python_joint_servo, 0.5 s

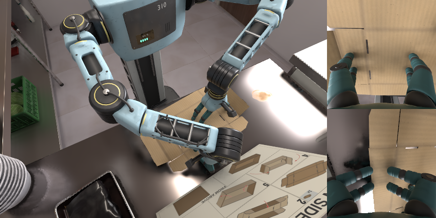R joints 84 10 -92 52 97 -94 -138, 529 -72 -1, -25 0 -97, -97 0 25, 24, tips 19 -23 109, 19 18 108, -19 18 108, -19 -23 109. L joints 104 23 -114 102 -81 70 -15, 429 47 13, 0 0 -100, -1 -100 0, 112, tips 18 67 131, 19 -67 131, -19 -67 131, -19 67 131. Torso joints 592. Base. Camera 633 -245 617, -46 21 -86, 52 85 -7
right.servo_j([1.458, 0.176, -1.606, 0.915, 1.688, -1.647, -2.401])
right.gripper.move(0.024)
right.move_thumb(0.019, -0.023, 0.109)
right.move_index(0.019, 0.018, 0.108)
right.move_middle(-0.019, 0.018, 0.108)
right.move_ring(-0.019, -0.023, 0.109)
left.servo_j([1.816, 0.394, -1.981, 1.785, -1.408, 1.221, -0.264])
left.gripper.move(0.112)
left.move_thumb(0.018, 0.067, 0.131)
left.move_index(0.019, -0.067, 0.131)
left.move_middle(-0.019, -0.067, 0.131)
left.move_ring(-0.019, 0.067, 0.131)
torso.move(0.592)
base.move(0.000, 0.000, 0.000)

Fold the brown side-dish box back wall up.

right.servo_j([1.482, 0.207, -1.589, 0.982, 1.703, -1.679, -2.362])
right.gripper.move(0.014)
right.move_thumb(0.019, -0.017, 0.108)
right.move_index(0.019, 0.014, 0.107)
right.move_middle(-0.019, 0.014, 0.107)
right.move_ring(-0.019, -0.015, 0.107)
left.servo_j([1.794, 0.384, -2.002, 1.775, -1.429, 1.201, -0.256])
left.gripper.move(0.102)
left.move_thumb(0.019, 0.064, 0.132)
left.move_index(0.019, -0.059, 0.134)
left.move_middle(-0.019, -0.060, 0.134)
left.move_ring(-0.019, 0.064, 0.132)
torso.move(0.590)
